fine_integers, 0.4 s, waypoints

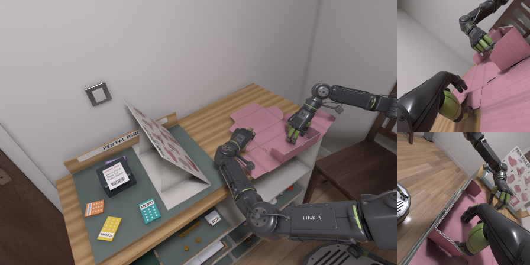R 516 -44 18, 6 1 -100, -7 100 1, 54, tips 15 12 124, 24 81 125, 6 82 125, -10 40 66, -21 39 59. L 621 159 32, 39 -47 -79, -19 80 -57, 41, tips 15 -18 124, 23 -74 125, 6 -74 125, -10 -40 66, -22 -39 59. Base. Camera 29 669 785, 68 -32 -66, -51 -85 -12
51590,-4369,1761,-1107,30764,196,5396,1517,1234,12416,2371,8105,12539,587,8155,12547,-974,4018,6616,-2105,3910,5932,62061,15921,3246,-4265,26680,-7931,4059,1456,-1839,12401,2338,-7368,12521,605,-7428,12515,-976,-4013,6591,-2153,-3949,5919,0,0,0

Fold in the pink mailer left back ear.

51499,-4447,520,-1110,30790,-2,6006,1510,1019,12459,2454,8991,12544,583,8159,12544,-984,4092,6534,-2163,3920,5884,62174,13719,6793,-4175,26933,-7531,3115,1559,-1919,12456,2337,-7384,12523,603,-7443,12519,-981,-4027,6564,-2119,-3957,5888,-9,7,1
